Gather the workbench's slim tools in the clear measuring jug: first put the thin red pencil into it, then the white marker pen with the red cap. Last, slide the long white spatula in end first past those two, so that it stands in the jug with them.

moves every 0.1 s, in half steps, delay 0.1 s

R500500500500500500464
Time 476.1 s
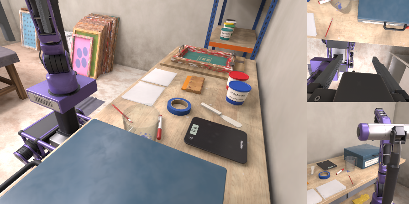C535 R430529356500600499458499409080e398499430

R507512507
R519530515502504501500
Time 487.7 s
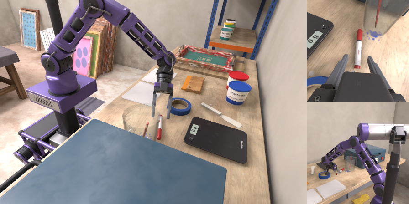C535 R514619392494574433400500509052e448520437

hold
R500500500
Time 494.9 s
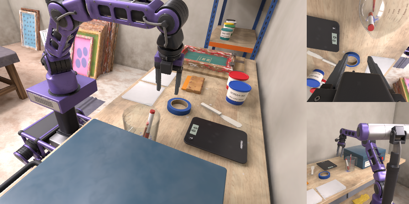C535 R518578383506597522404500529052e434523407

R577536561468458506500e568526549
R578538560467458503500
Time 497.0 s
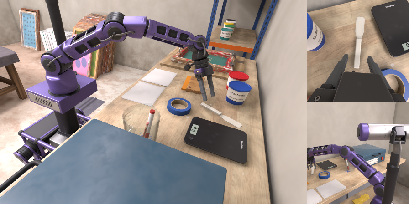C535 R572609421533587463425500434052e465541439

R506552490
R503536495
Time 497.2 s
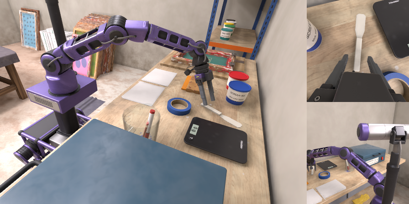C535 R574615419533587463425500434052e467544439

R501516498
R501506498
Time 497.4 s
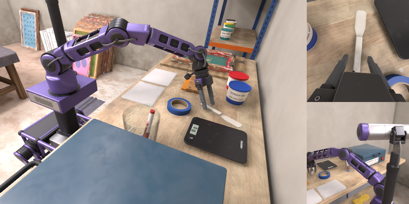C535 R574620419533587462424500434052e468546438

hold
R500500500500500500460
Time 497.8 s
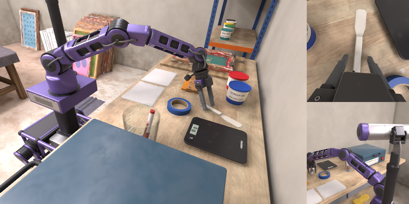C535 R574620418533587462424500434044e468546438

R500500500500500500463
hold
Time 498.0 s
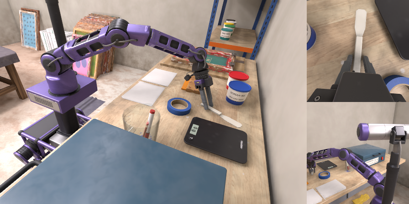C535 R574620418533587462425500434022e468546438

hold
hold
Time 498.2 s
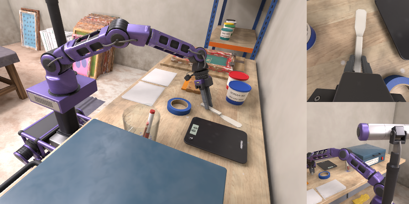C535 R574620418533587462424500434019e468546438

hold
R491482503500508500500
R480458506500516500500
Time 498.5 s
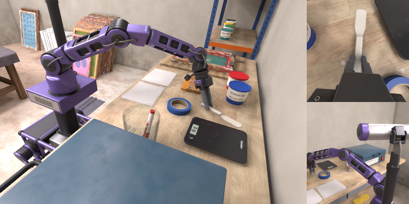C535 R574620418532587462424500435019e468546438

R465432511500526500500
R449414512503534502500
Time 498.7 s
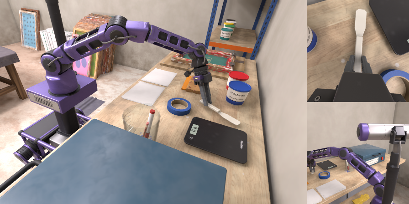C535 R571614419530587460419501441019e467543440

R434404517510540506500
R426402515520542510500
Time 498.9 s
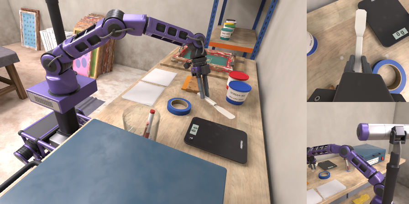C535 R563602421521588459410501456019e463536442

R423408512528542511500
R418412509536542511500
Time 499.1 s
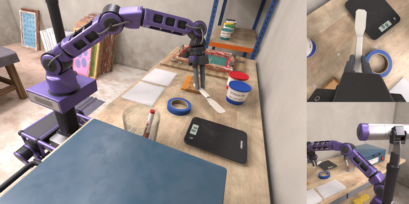C535 R557594422514592463406501466019e461534442

R416416505538542510500e463466462
R416420501538540508500
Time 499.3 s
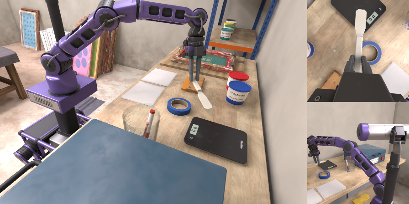C535 R548585423506596474402501481019e458529440

R413424494540540504500
R408426491540540500500
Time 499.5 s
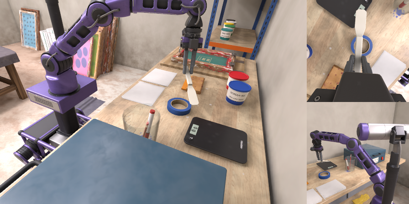C535 R539577423501599487400501496019e453525435

R409430482540540497500
R409432475541540495500
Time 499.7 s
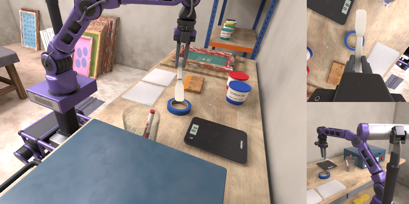C535 R527568421502600505401501514019e440515429

R410436466540538493500
R410438459538538489500
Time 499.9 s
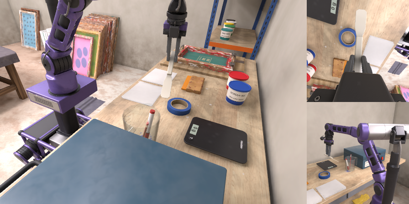C535 R517561418506598519404500528019e429510426

R415442448537540486500
R419446438537540483500
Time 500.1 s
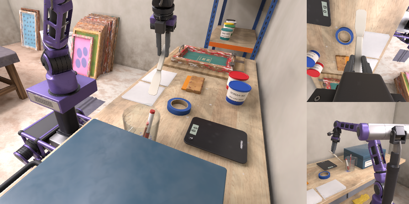C535 R508555413514594530409500542019e418505426

R425450428535540479500
R431454422533538478500
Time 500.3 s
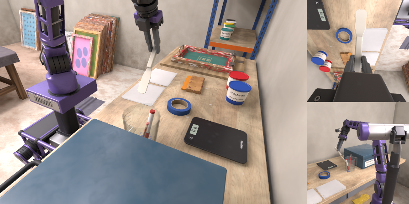C535 R502551407523590537415500552019e414503426

R439460411530540476500
R445466405529540473500
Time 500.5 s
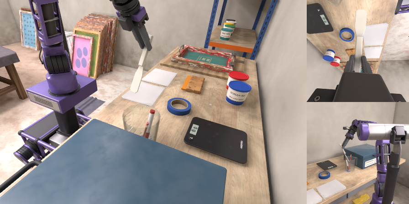C535 R493545396540580544426500567019e404500427

R453470403526538471500
R458474395524538470500
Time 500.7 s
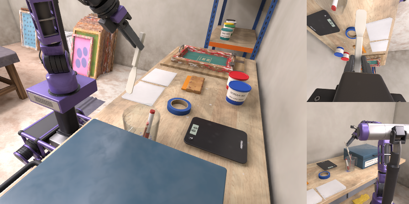C535 R489543388551573545433500575019e402500427

R467478393522538469500
R472482392521536468500
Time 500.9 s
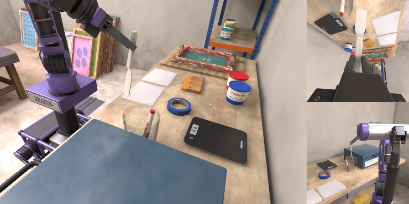C535 R485540377565563543445500583019e398500425

R480486406514532471500
R487490420511526476500e478510472
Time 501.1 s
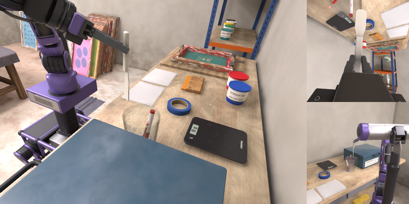C535 R482538364579550537458500591019e395502419

R491492437507520481500
R493496452505514484500
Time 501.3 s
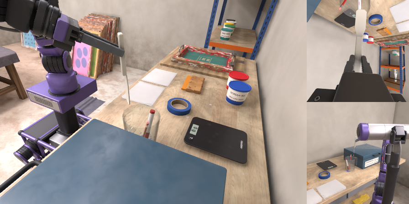C535 R481537356585542532465500594019e393503416

R498498477
hold
